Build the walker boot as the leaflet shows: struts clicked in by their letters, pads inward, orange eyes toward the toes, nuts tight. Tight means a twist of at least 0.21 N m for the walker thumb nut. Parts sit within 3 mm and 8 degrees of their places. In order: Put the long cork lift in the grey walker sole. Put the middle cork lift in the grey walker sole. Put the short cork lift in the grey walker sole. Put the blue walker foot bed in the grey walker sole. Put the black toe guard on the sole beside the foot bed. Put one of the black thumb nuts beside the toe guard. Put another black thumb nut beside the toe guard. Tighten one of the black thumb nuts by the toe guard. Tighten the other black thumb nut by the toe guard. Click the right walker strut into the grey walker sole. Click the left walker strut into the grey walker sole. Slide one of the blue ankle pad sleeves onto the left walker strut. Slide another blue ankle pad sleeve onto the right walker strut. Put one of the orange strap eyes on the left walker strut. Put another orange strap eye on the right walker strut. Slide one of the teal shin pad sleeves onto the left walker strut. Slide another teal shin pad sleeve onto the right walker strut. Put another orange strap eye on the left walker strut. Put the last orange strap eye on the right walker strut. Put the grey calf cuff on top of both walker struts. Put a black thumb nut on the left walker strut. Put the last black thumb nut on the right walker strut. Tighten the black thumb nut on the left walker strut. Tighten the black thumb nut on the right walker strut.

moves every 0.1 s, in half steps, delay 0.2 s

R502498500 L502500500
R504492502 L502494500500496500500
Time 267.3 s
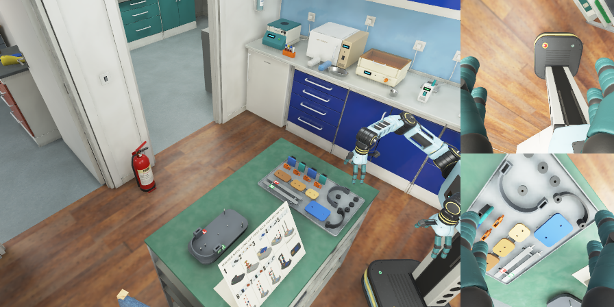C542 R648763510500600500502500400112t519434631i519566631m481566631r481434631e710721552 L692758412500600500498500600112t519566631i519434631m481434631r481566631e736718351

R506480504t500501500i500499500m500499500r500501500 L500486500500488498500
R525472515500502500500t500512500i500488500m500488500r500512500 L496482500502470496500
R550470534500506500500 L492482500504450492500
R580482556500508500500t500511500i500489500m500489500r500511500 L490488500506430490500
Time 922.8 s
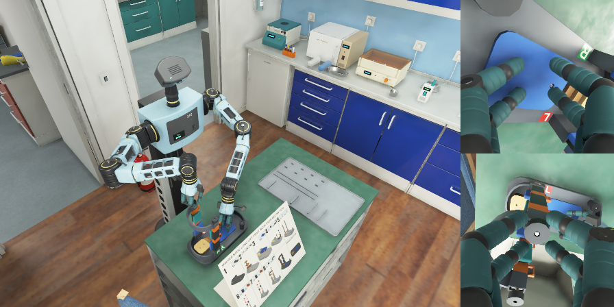C542 R457753454500600500535500594017t518483631i519517631m481517631r481483631e382711457 L491812463490589456480455413024t519520632i519480631m481480631r481520631e513738558

R502500502500342500500
R502498502500342500500
R500500502500342500500
R500500502500344500500
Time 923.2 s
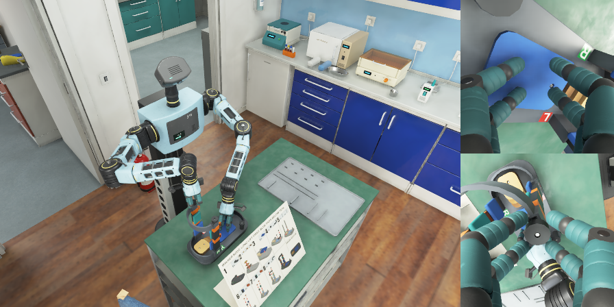C542 R457753454500600500440500580017t518483631i519517631m481517631r481483631e382712457 L491812463490589456480455413024t519520632i519480631m481480631r481520631e513738558

R500500502500344500500
R500500500500344500500t500505500i500495500m500495500r500505500e500500500
R502498500500342498500
R502498500500352498500t500505500
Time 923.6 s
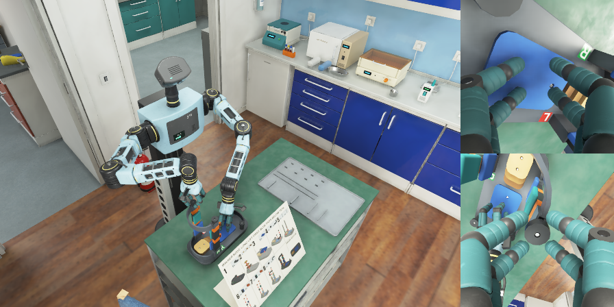C542 R457753454499600500401499515017t518483631i519517631m481517631r481483631e383713457 L491812463490589456480455413024t519520632i519480631m481480631r481520631e513738558

R500498502500392498500t500505500i500495500m500495500r500505500
R500500502500440500500t500505500i500495500m500495500r500505500
Rt500505500i500495500r500505500
Rt500505500i500495500m500495500r500505500
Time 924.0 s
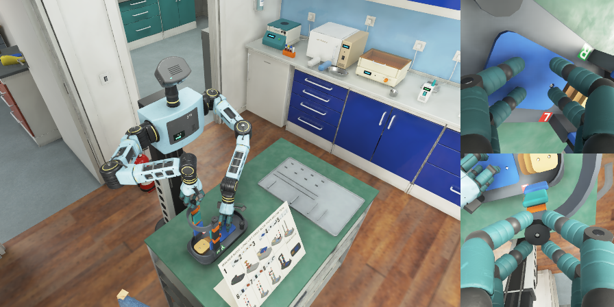C542 R457753454500600500425500434005t518490631i519511631m481511631r481488631e383713457 L491812463490589456480455413024t519520632i519480631m481480631r481520631e513738558

Ri500499500m500495500r500499500
Rt500504498i500494497m500494497r500506497
Rt500507496i500488494m500488494r500512494
Rt500510494i500484492m500484491r500517492
R502500502498524500500
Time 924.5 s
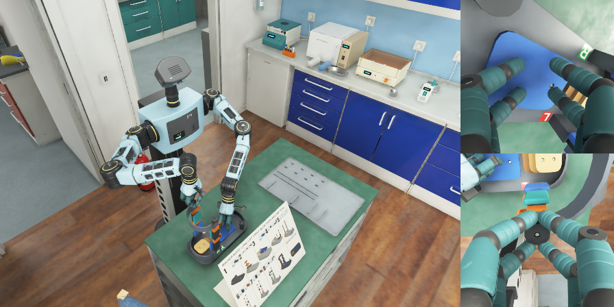C542 R457753454500600500429500430000t519493632i519508631m481508632r481490631e383713457 L491812463490589456480455413024t519520632i519480631m481480631r481520631e513738558

R502500502498568500500t500510495i500485492
R502498502500608500500
R502498502500634500500
R502498502500642500500e498490502
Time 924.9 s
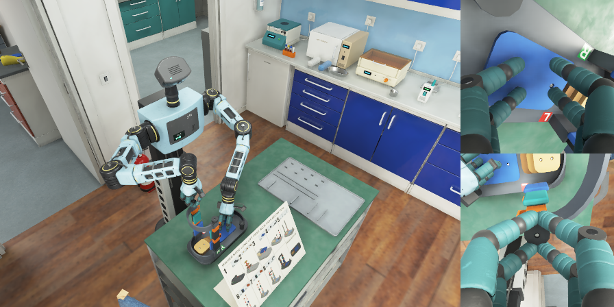C542 R457753454500600500416500446000t519495630i519506630m481506630r481493630e383714457 L491812463490589456480455413024t519520632i519480631m481480631r481520631e513738558

R502500502500644500500r500514493
R502498502500644500500
R502500502500642500500 Li500492503
R502498500500618500500t499507497i500489494m500488494r500511494
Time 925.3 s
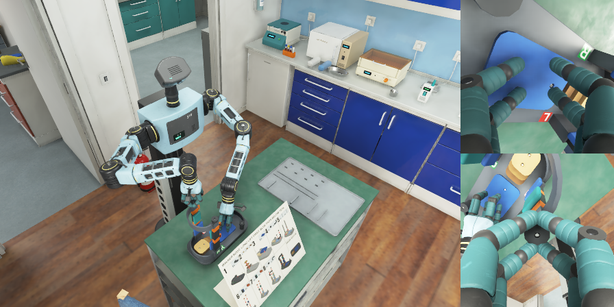C542 R457753454500600500402500522000t519495630i519506630m481506630r481494630e382712457 L491812463490589456480455413024t519520632i519480631m481480631r481520631e513738558

R502498500500576500500t499496499i500501498m500501498r500499498
Rt499484501i500515501m500515501r500485501 Li500492502m500487502
Rt499482501i500519501m500519501r500480501
Rt500481501i500521502m500520501r500479502
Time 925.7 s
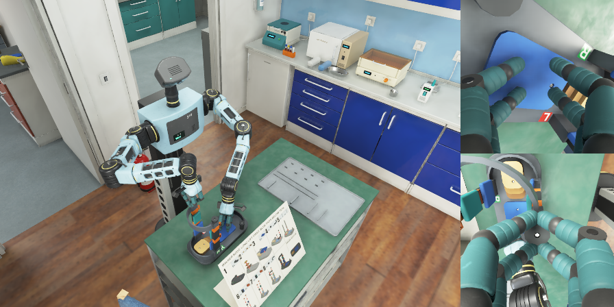C542 R457753454500600500433500574000t519493630i519507630m481508630r481493630e382712457 L491812463490589456480455413023t519520632i519480632m481480631r481520631e513738558

R500500502t500491500i500512500m500511500r500488500
Ri500505500m500504500r500496500
hold
Ri500499500
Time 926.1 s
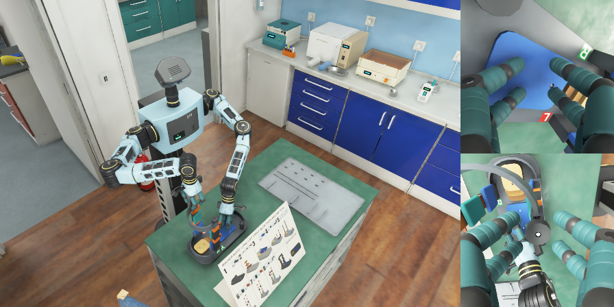C542 R457753454500600500434500575037t519474631i519526631m481527631r481473631e382712457 L491812463490589456480455413023t519520632i519480631m481480631r481520631e513738558

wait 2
R504500504502498498500
R508500508504494496500
R513500515506488492500 Li500492501
R517498519508486490500
R515498519508486490500
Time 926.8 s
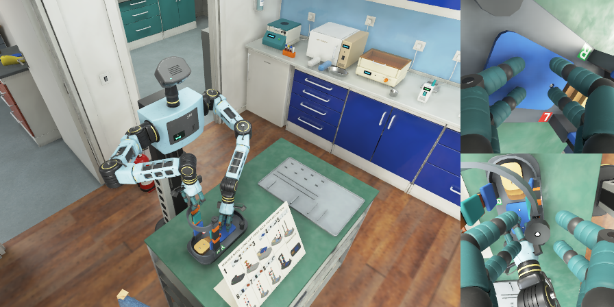C542 R458753455501600502433500574036t519474631i519526631m481526631r481474631e382712457 L491812463490589456480455413023t519520632i519480631m481480631r481520631e513738558

R513498515508488492500 Lm500488502
hold
hold
hold
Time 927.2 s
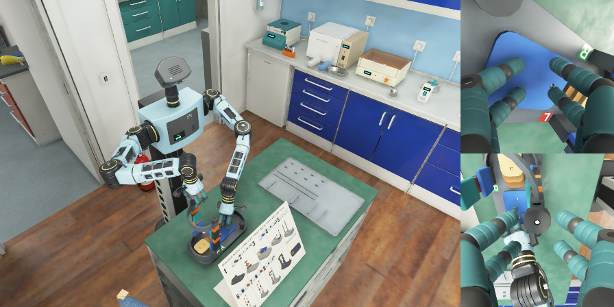C542 R460753457506600506428500569036t519474631i519526631m481526631r481474631e382713457 L491812463490589456480455413024t519520632i519480631m481480631r481520631e513738558

Rt500505500i500495500m500495500r500505500 Li500492502
hold
Rm500495500
Rt500505500i500496500m500495500r500505500
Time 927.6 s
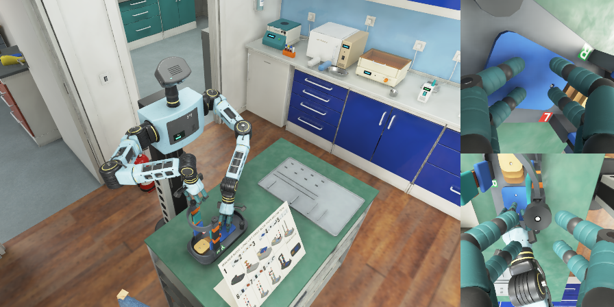C542 R461753458506600507427500568030t519477631i519523631m481524631r481477631e382713457 L491812463490589456480455413024t519520632i519480631m481480631r481520631e513738558

Rt500504500i500496500m500495500r500505500
Rt500504500i500495500m500495500
Rt500499500i500501500m500495500r500505500
Ri500501500m500495500r500504500 Lm500488503
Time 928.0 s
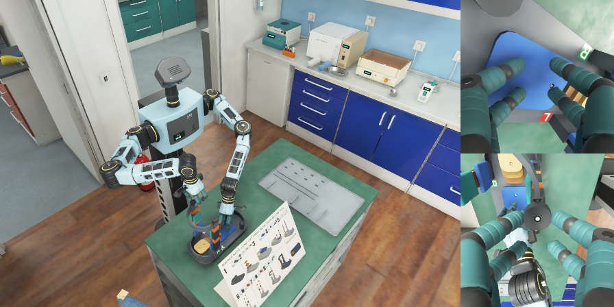C542 R461753458506600507427500568024t519480631i519521631m481519631r481481631e382713457 L491812463490589456480455413024t519520632i519480631m481480631r481520631e513738558

Rm500495500r500504500
Rm500495500r500504500
Rm500495500r500504500 Li500492503
Rm500495500r500504500
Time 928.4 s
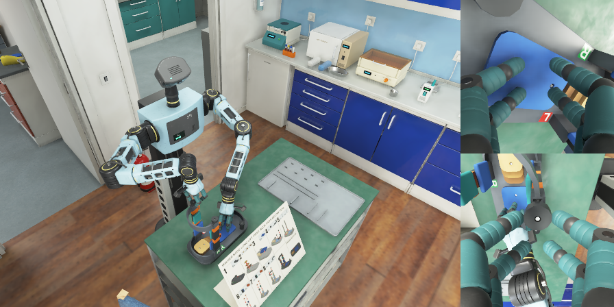C542 R461753458506600507427500568026t519479631i519522631m481513631r481486631e382713457 L491812463490589456480455413024t519520632i519480631m481480631r481520631e513738558

Rm500495500r500504500
Rm500495500r500504500
Rm500495500r500504500
Rr500504500
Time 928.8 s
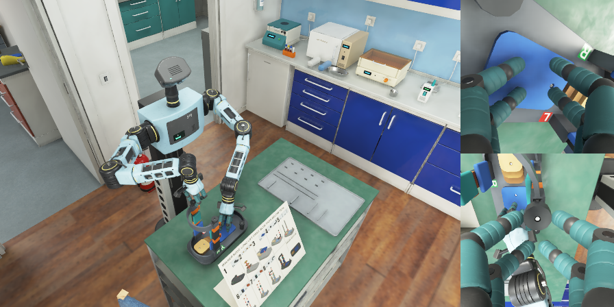C542 R461753458507600507427500568027t519479631i519522631m481507631r481491631e382713457 L491812463490589456480455413023t519520632i519480631m481480631r481520631e513738558

Rt500501500i500498500m500498500r500501500
Rt500510497i500484495m500485492r500514493
Rt500505500i500495500m500498499r500504500 Li500492502
Rt500503499i500494498m500493497r500506497
Rt500512496i500480492m500480489r500520490
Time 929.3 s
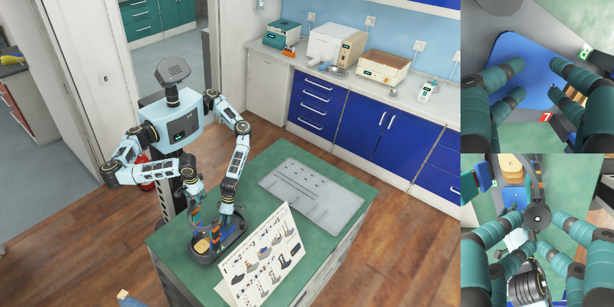C542 R461753458506600507427500568023t519481631i519520631m481504631r481493631e382713457 L491812463490589456480455413023t519520632i519480631m481480631r481520631e513738558

Rt500521490i500467482m500468477r500531478
R502500502500502500500t500524488i500463479m500465473r500534475
R502500500500516500500t500524488m500465473r500534474
R504500498500532500500t500523489r500534475
R504500496500544500500
R506500496500548500500
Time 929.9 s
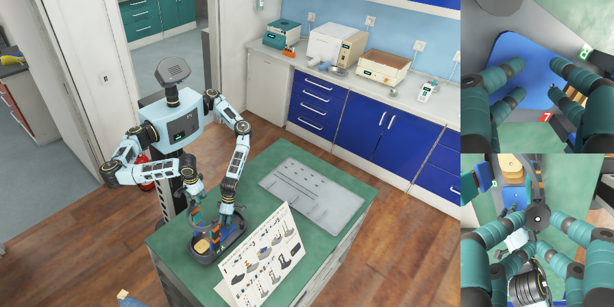C542 R461753458507600507428500569020t518482630i519519631m481504631r481494631e382713457 L491812463490589456480455413023t519520632i519480631m481480631r481520631e513738558

R504498496500550500500
R504498496500550500500 Li500491501
R504500496500552500500e496490502
R504500496500552500500
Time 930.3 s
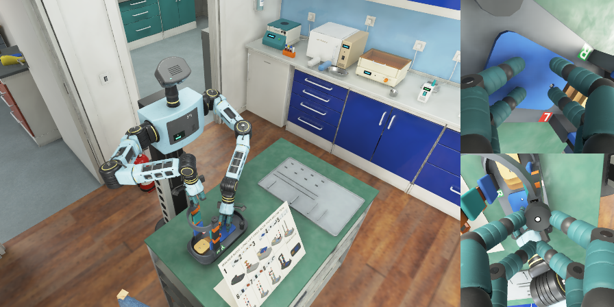C542 R461753457508600505451500587020t518482630i519519631m481504631r481494631e382713457 L491812463490589456480455413023t519520632i519480631m481480631r481520631e513738558

R502500496498552500500
R502498496498550500500
R502498494498550500500 Li500492502
R502498496500548500500
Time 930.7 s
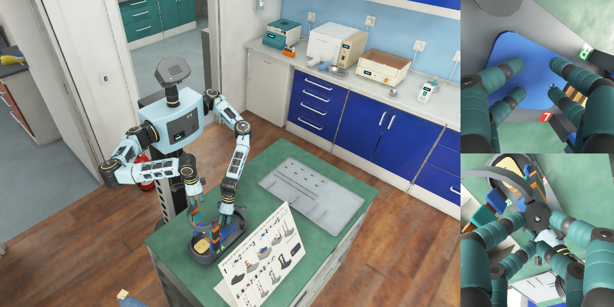C542 R462753455510600502478500598020t518482630i519519631m481504631r481494631e381712457 L491812463490589456480455413024t519520632i519479631m481480631r481520631e513738558

R502500498500536500500
hold
hold
R502498502 Li500493502
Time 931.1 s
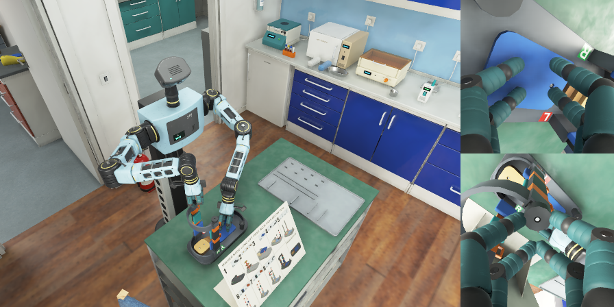C542 R462753454510600500502500600020t518482630i519519631m481504631r481494631e381712457 L491812463490589456480455413024t519520632i519479631m481480631r481520631e513738558

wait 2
Rt501512496i500480492m500481489r500519490
Rt500499500i500499500m500501500r500501500
Rt500498500i500502500m500502500r500498500
Rt500496500i500504500m500504500r500496500
Rt500490500i500511500m500515500r500484500
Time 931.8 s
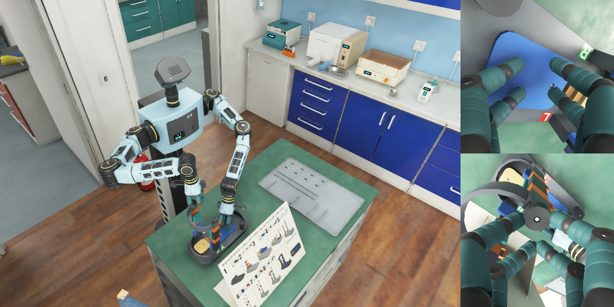C542 R462753454510600500503500600023t517480631i519520631m481505631r481493631e381711457 L491812463490589456480455413024t519520632i519480631m481480631r481520631e513738558

Rt501488500i500511500m500520500r500482500
Rt501493500i500506500
Rt501501501i500499500
hold
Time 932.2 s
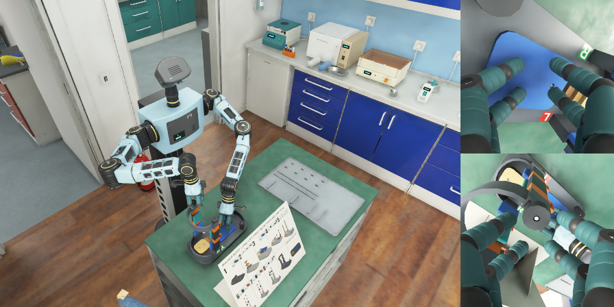C542 R462753454510600499504500600042t518470631i519529631m481519632r481479631e381711457 L491812463490589456480455413024t519520632i519480631m481480631r481520631e513738558

Rt500504500
hold
hold
R500488502
R502474502500498500500i500499500m500498499r500501500
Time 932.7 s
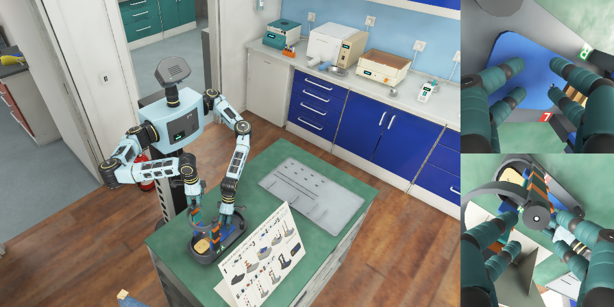C542 R462753454510600499504500600037t518474631i519527631m481526632r481474631e381711457 L491812463490589456480455413024t519520632i519480631m481480631r481520631e513738558

R504452498500486500500t500504499i500493498m500492498r500507498
R506440496500472500500t500502500i500498500m500498500r500502500
R510448490500450502500t500504500i500493499m500493499r500507499 Li500493502
R515464487498432502500t500499501i500501501m500501501r500499501
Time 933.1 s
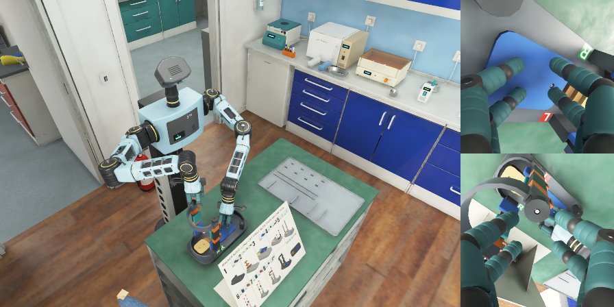C542 R462748454510600500500500600032t518475630i519524631m481523631r481476631e382710457 L491812463490589456480455413024t519520632i519480631m481480631r481520631e513738558

R517482483498418502500t500500501m500502500
R517492481498414502500t500499500
R517498483498412502500r500498500
R517500483498412502500m500501500
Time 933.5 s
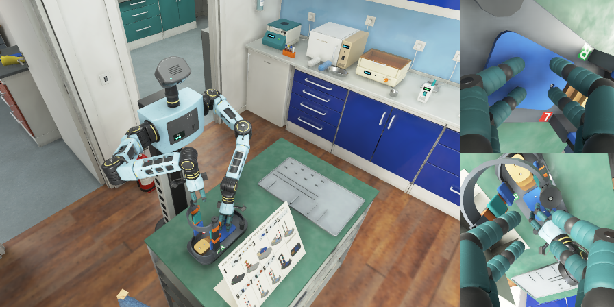C542 R464742452508600503463500593031t518476631i519523631m481523631r481477631e386709457 L491812463490589456480455413024t519520632i519480631m481480631r481520631e513738558

R519500483498412502500 Lm500487502
R519498483498412502500e534494504
R519498483498412502500
R517498483498412500500
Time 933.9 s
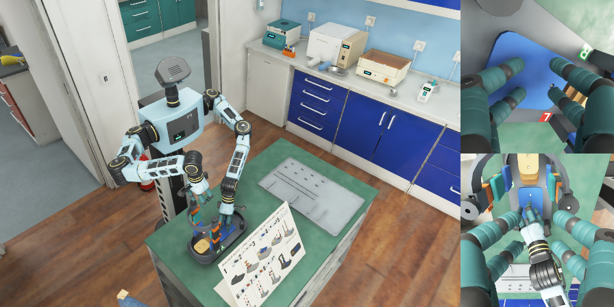C542 R467742448504600506419500559031t518476631i519524631m481524631r481476631e393709458 L491812463490589456480455413024t519520632i519480631m481480631r481520631e513738558

R517498483496412500500
R517498483496412500500
R517498483496412500500
R517498483496412500500 Li500494503
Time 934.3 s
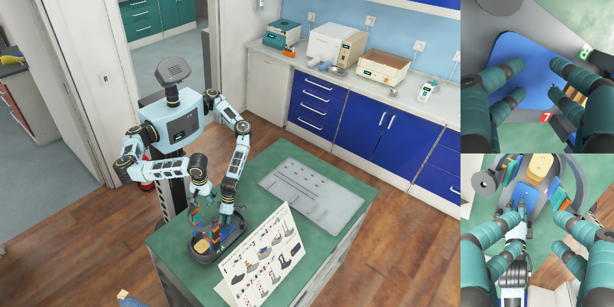C542 R470742445501600507402500519031t518476631i519524631m481524631r481476631e397708458 L491812463490589456480455413024t519520632i519480631m481480631r481520631e513738558

R517498483496412498500
R519498485496412498500
R517498483498412498500 Li500493502
R517498483498412500500 Lm500488502
